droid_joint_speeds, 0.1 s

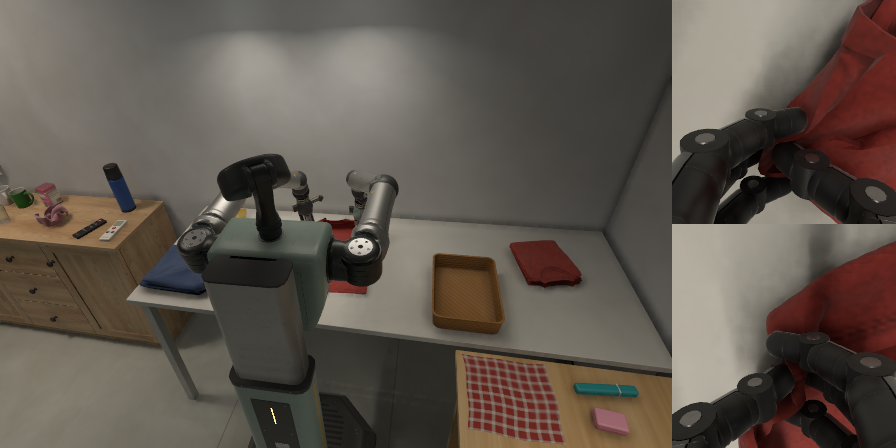R joints 97 10 -126 53 -57 16 -38, 731 -154 37, 20 -1 -98, -98 3 -20, 0, tips 0 -2 141, 23 -1 143, 0 15 148, -23 -2 143. L joints 102 0 -145 54 -40 29 -172, 743 112 42, 21 -1 -98, -84 -51 -18, 0, tips 0 2 142, 23 4 143, 0 -14 149, -23 1 143. Torso joints 675. Base. Camera -712 -354 1108, 79 18 -58, 18 -98 -7

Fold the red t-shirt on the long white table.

[0.00, 0.00, 0.00, 0.00, 0.00, 0.00, 0.00, 0.72, 0.000, -0.067, 0.008, 0.000, 0.044, 0.006, 0.000, 0.041, 0.002, 0.000, 0.041, 0.004, 0.00, 0.00, 0.00, 0.00, 0.00, 0.00, 0.00, 0.73, 0.000, 0.064, 0.002, 0.000, -0.034, 0.000, 0.000, -0.041, -0.004, 0.000, -0.033, 0.005, 0.000, 0.000, 0.000, 0.00]
